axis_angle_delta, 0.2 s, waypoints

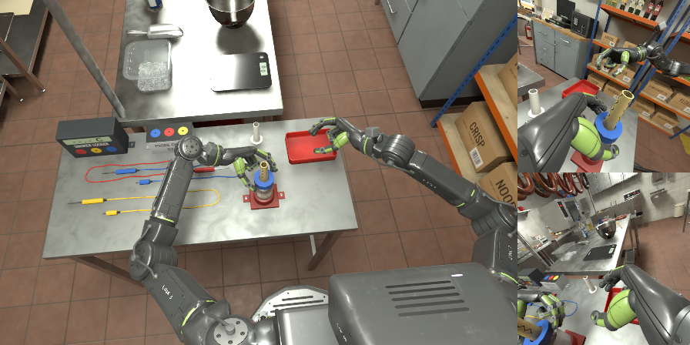R 544 -33 185, 1 83 -56, 100 -1 1, 45, tips 15 17 124, 24 77 126, 6 77 125, -10 40 66, -22 39 59. L 466 128 138, -61 -55 -58, -67 74 0, 68, tips 15 -5 124, 24 -88 126, 6 -88 126, -10 -40 66, -21 -39 60. Base. Camera 66 168 995, 44 -3 -90, -10 -99 -1

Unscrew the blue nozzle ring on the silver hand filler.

right position: 0.0 -0.1 0.0; rotation: 0.87 0.06 0.49 0.1; gripper: 4.5; thumb: 0.0 0.0 0.0; index: 0.0 0.0 0.0; middle: 0.0 0.0 0.0; ring: 0.0 0.0 0.0; little: 0.0 0.0 0.0
left position: 0.1 -0.2 0.1; rotation: 0.00 0.00 -1.00 20.5; gripper: 6.8; thumb: 0.0 0.0 0.0; index: 0.0 0.0 0.0; middle: 0.0 0.0 0.0; ring: 0.0 0.0 0.0; little: 0.0 0.0 0.0
base: 0.0 0.0 0.0
